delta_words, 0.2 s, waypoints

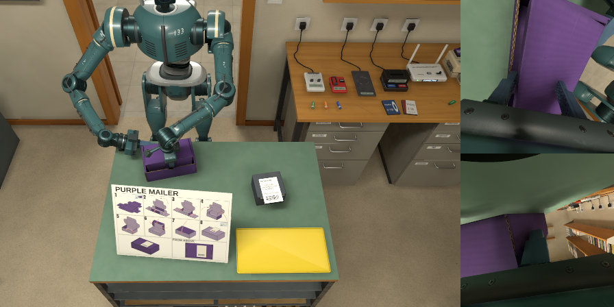R -312 1347 1014, 95 31 5, -6 1 100, 0. L -224 1292 917, -6 96 26, -23 -27 93, 65. Base. Camera 2269, 2 81 59, 100 -2 0

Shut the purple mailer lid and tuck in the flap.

R right 0 tipaway 0 L left 2 down 3 away 2 tipnear 1 tipleft 1 open 7 B500500500
